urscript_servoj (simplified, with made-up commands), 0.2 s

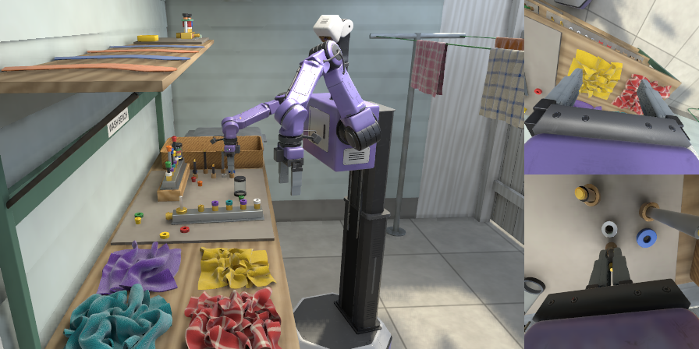R joints 130 95 33 114 53 91 16, 392 -442 63, 0 0 -100, -36 -93 0, 11. L joints 157 -14 -42 112 49 -73 -31, 405 426 291, 0 0 -100, 0 100 0, 94. Torso joints 814. Base. Camera 823 1552 749, -27 -90 -33, -96 28 0
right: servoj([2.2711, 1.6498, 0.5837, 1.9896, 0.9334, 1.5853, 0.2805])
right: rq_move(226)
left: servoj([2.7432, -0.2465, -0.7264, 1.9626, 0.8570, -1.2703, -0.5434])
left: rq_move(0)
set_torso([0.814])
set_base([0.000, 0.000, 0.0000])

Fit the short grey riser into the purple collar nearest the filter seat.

right: servoj([2.2942, 1.6629, 0.6379, 2.0276, 0.9007, 1.6854, 0.2607])
right: rq_move(255)
left: servoj([2.7434, -0.2459, -0.7269, 1.9631, 0.8567, -1.2698, -0.5445])
set_base([0.000, 0.000, -0.0006])
